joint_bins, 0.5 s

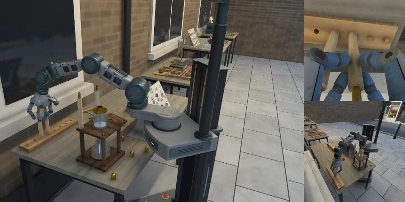R joints 40 -8 55 61 -1 50 -35, 673 -408 157, 21 -12 -97, 98 7 20, 29, tips 0 -24 157, 24 0 158, 0 24 158, -24 0 158. Torso joints 594. Base. Camera 622 1020 835, -39 -84 -39, -92 40 6

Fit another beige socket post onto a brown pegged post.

128 128 128 128 128 128 128 4 128 134 124 118 128 121 128 117 121 139 128 121 128 128 128 128
